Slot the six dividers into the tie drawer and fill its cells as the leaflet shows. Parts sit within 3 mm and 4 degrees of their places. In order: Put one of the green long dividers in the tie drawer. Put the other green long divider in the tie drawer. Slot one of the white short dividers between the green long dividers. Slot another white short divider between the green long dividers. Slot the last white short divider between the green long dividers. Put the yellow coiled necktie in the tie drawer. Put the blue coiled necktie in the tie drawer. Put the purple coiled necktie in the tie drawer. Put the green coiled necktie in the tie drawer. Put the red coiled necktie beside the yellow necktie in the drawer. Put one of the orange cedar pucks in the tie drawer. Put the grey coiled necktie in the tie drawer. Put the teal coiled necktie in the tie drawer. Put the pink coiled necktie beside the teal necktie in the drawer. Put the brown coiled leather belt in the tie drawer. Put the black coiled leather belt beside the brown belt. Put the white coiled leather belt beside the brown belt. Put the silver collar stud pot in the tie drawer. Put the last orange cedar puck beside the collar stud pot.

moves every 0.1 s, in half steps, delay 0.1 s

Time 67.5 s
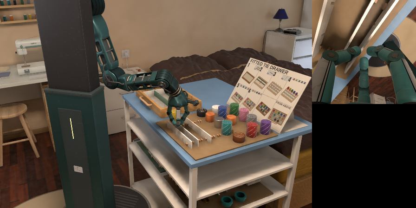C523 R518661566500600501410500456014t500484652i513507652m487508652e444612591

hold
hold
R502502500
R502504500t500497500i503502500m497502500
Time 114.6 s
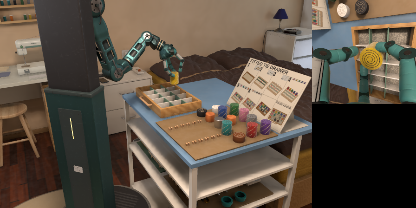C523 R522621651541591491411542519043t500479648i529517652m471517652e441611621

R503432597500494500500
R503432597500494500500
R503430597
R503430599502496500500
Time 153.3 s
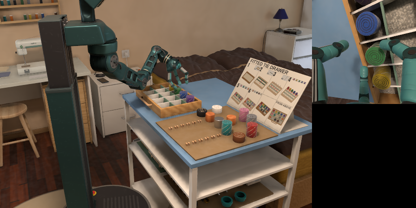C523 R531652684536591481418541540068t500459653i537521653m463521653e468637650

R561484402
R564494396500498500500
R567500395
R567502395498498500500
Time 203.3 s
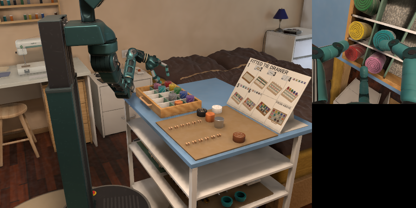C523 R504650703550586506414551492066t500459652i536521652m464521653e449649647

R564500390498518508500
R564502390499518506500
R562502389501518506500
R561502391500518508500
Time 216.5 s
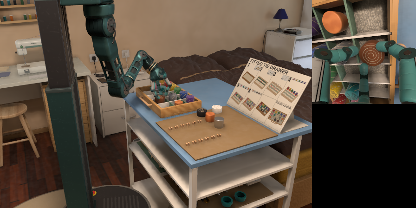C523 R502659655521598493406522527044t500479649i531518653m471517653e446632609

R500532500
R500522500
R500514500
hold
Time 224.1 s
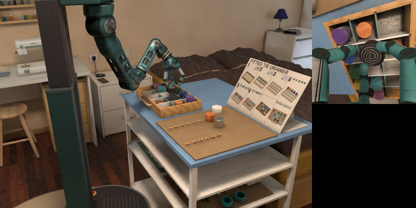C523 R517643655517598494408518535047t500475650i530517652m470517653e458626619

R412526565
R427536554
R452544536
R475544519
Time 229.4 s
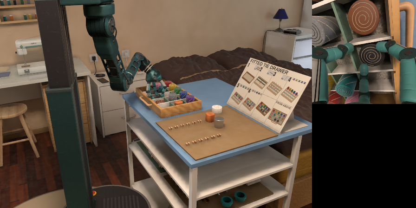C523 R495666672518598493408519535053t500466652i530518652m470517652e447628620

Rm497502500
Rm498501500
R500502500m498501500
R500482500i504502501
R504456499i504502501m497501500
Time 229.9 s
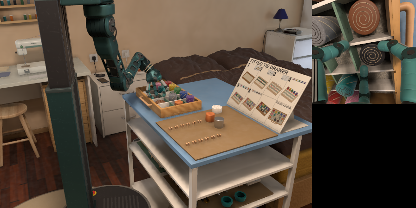C523 R495665672518598493408519535063t500460652i534519652m466520652e447628621

R534444488500494500500i501501500m499500500
R569448469500488500500i499499500
R597466458499484498500
R613484451499482496500
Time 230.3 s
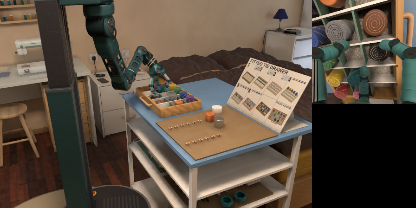C523 R502655669518598494407519531066t500460652i536521653m464521652e450627621

R617496448499480496500
R617502448499478496500
R617502450501478496500
R619502451501480496500
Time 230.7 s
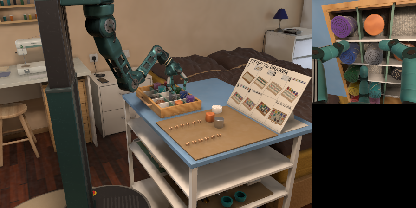C523 R527652658521598496404521517065t500460652i535520653m464521652e459627616

R619502449501480496500
R619504449501480496500
R619506451501480496500
R617510452501480494500
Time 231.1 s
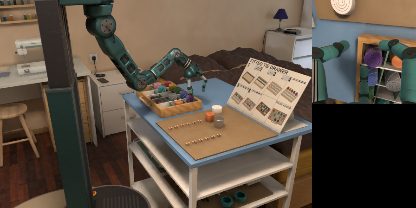C523 R552652647522597500403522502065t500460652i535520653m464521652e471623612

R608522454501480494500
R599534458501482496500
R569544471501488496500
R539548485500494498500
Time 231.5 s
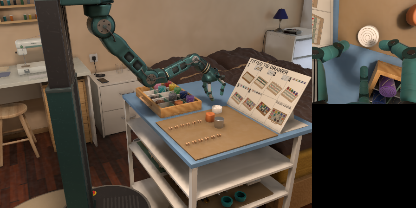C523 R576656637524597503404524488065t500460652i535520653m464521652e485616608

R515536496
hold
hold
hold
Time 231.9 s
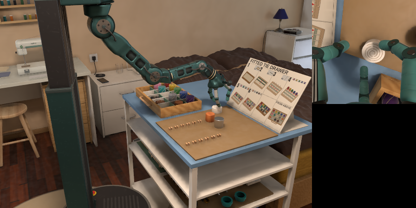C523 R581662635525597504404525486065t500460652i535520653m464521652e488614607

R500504500
hold
R501506502
hold
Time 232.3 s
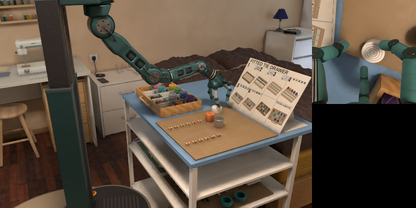C523 R581663635525597504404525486065t500460652i535520653m464521652e488614607

hold
R500502500
hold
R500506500500498498500t500496500i503502500m498501500
R500512500
R500516498m498501500
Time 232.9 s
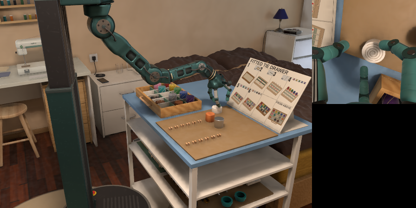C523 R581663635525597504405526485066t500459652i536521653m464521652e488614607

R500520498
R500520498
R500514500
R500508500
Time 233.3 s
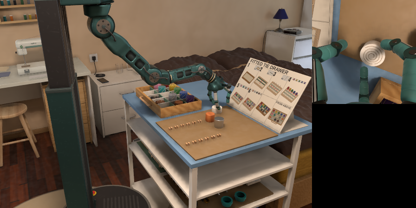C523 R581667635526597504405526485071t500456652i538522653m463522652e488615607

hold
hold
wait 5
Rt500504500i496498500m503498500
R501504502t500510500i491495500m508495500
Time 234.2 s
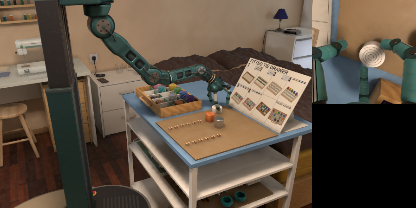C523 R581667635526597504405526485071t500456652i538522653m463522652e488615606

Rt500512500i489494500m510494500
R502500500t500512500i489494500m510494500
Rt500502500i496498499m503498500
R500506500t500504499i491495497m508495498
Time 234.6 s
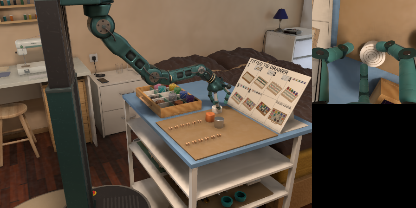C523 R581667635526597504405526485050t500470652i530517653m470518653e488614607

R500506500t500505498i489493496m511494496
R500504500t500507498i487493496m512493496
R502502500t500505498i486492495m513492495
R500496500t500503499i485491495m515492495
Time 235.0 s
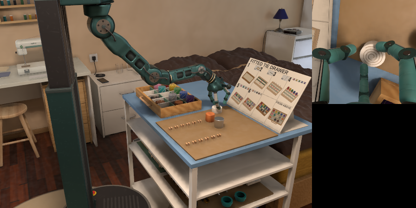C523 R581667635526597504405526485046t500475650i530517653m470517653e488614607

R500476500t500502499i485491494m515491494
R496450501
R477428503500504500500
R454420501500508500500
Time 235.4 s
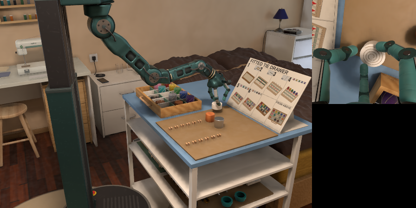C523 R580659635526596504405526485045t500478649i530517653m470517653e487615606

R423434502500514500500
R398456504500518502500
R383480507500520502500
R379494506500522502500
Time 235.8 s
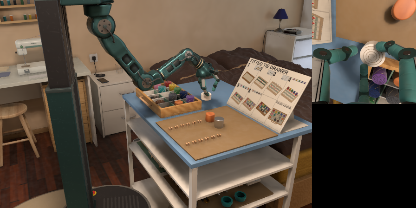C523 R563646636527596502404527496045t500478649i530517653m470517653e478621607

R377502505500522502500
R377504505500522502500
R377506505500522502500
R378510503500522502500
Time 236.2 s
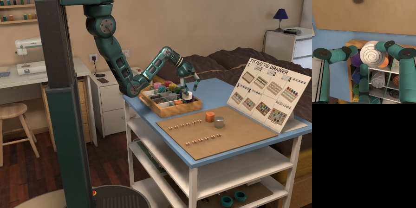C523 R536646637527596498404527511045t500478649i530517653m470517653e461629605

R388516504500520502500
R403524503500518502500
R431532504498514501500
R456534502497508503500
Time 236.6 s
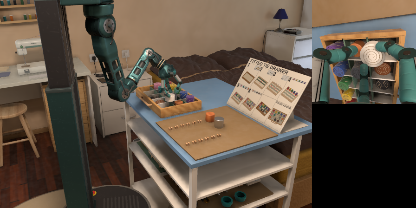C523 R512650637527596494407527525045t500478649i530517653m470517653e446634600

R479524501500504502500
hold
hold
R500502500500500502500
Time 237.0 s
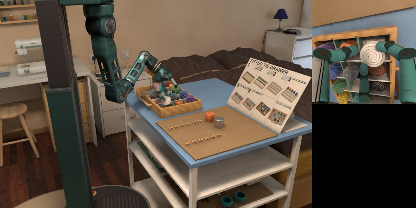C523 R510653637526596493407527527045t500478649i530517653m470517653e444634599

hold
hold
hold
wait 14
R500514500498500500500
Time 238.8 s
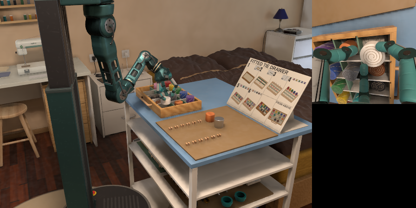C523 R510653637525597493407526527045t500478649i530517653m470517653e444634599

R500528500497500497500
R500540500
R500546500498500500500
R500542500
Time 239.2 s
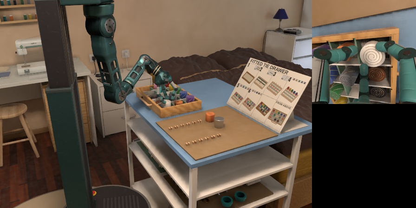C523 R510659637526596491408528526045t500478649i530517653m470517653e443634597

R500534500
R500522500
R500514500
hold
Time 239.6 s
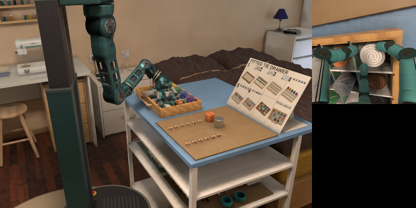C523 R510665637526596491407528526045t500478649i530517653m470517653e442635596

hold
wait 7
Rt500497501i488493496m512493496
Rt500490502i497498498m503498498
Rt500484503i504502499m496502499
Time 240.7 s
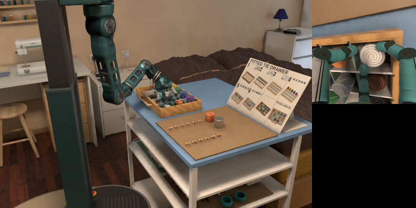C523 R510665637526596491407528526046t500476650i530517653m470517653e442635595

Rt500486502i505503499m495503499
Ri506503500m494503500
Ri503502500
Rm497502501
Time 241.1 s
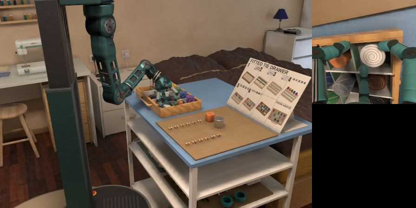C523 R510665637526596491407528526063t500460652i535520652m467519652e442635595

R500502502m497502501
R502482500m496502501
R505456497m496502501
R530448476500504500500m499500500
R560454455500508500500m501499500
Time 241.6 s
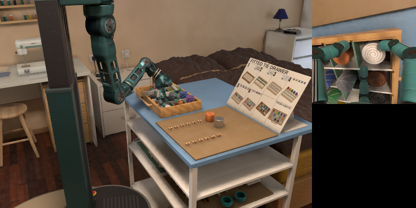C523 R510660637526596491407528526065t500460652i535520652m464521653e442635597

R583470436500510500500
R594486426499510498500
R599496423499512498500
R601500424499512498500
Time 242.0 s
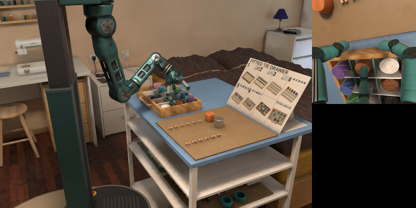C523 R526653625525596490409527532065t500460652i535520652m464521653e450633599

R601502422499512496500
R601502422499512496500
R599504423501512496500
R599506423501512496500
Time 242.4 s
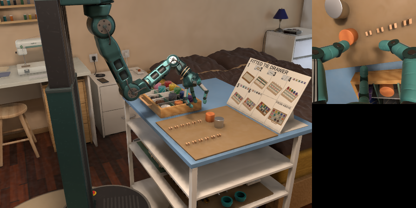C523 R548653608525596487413528540065t500460652i535520652m465520653e462630598

R594510428499512498500
R586516434499510498500
R568524450499508496500
R544530470
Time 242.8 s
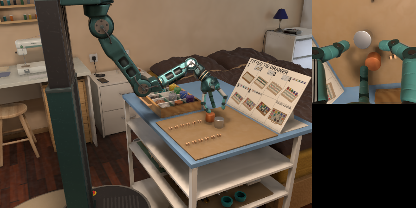C523 R568654592525596485417529547065t500460652i535520652m465520653e477624596

R522522485499502498500
R507510496
hold
hold
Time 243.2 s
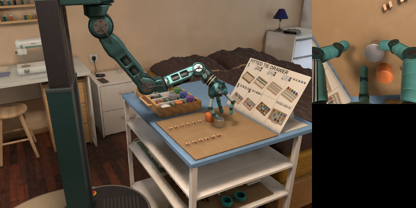C523 R574658587526595484418530549065t500460652i535520652m465520653e481622594

R500514502t500498500i502501500m499501500
R500524502
R498530501500500498500
R498530500
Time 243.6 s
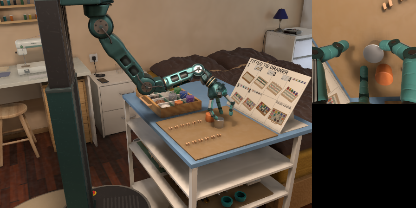C523 R574661588526595484418531549067t500459652i536521652m464521653e480622594

R500522500
R502514500
R502508500
hold
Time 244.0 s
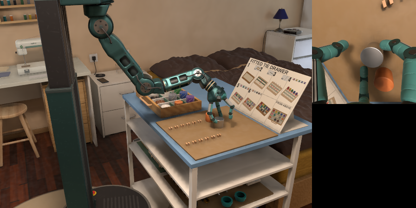C523 R574665588527595484419531549068t500458652i537521652m464521653e479623594

hold
R498504500t500502500i498499500m503499500
R499504498500500502500t500508500i493496500m507496500
Rt500511500i490494500m510494500
Rt500502500i497498500m504498499
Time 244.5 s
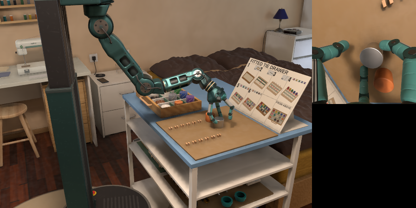C523 R574665588526595484419531549062t500461652i535520652m466520653e479623594

Rt500504498i493496498m508495497
Rt500509497i487492495m514492494
Rt500512496i483490493m517490493
R501496502
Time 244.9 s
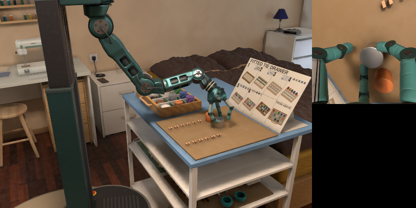C523 R574665587526595484418531549049t500470651i530517652m471517652e480623594

R500472502i484491494
R492444506
R472426522
R449422539500498500500
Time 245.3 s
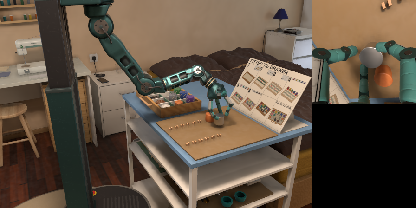C523 R573659588526595484419531549043t500478648i529517651m472516651e480623595

R424440558500496500500
R406462572500496502500
R396484580500496502500
R396496582500496502500
